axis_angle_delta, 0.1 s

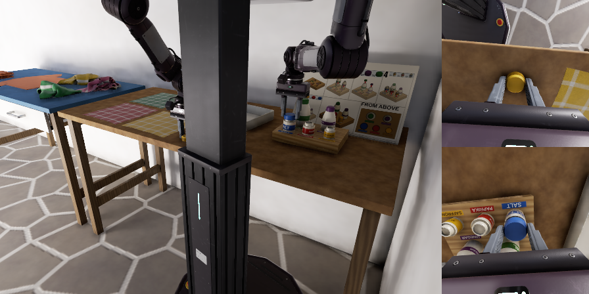R 343 70 901, 0 0 -100, -20 98 0, 44. L 62 345 815, 0 0 -100, -20 98 0, 36. Base. Camera -568 -489 1232, 64 65 -41, 71 -70 -1

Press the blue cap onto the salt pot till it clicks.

right position: -0.1 0.0 -0.6; gripper: 3.4
left position: 0.0 0.0 -0.1; rotation: 0.74 -0.61 -0.27 0.1; gripper: 0.0
base: 0.0 0.0 0.0
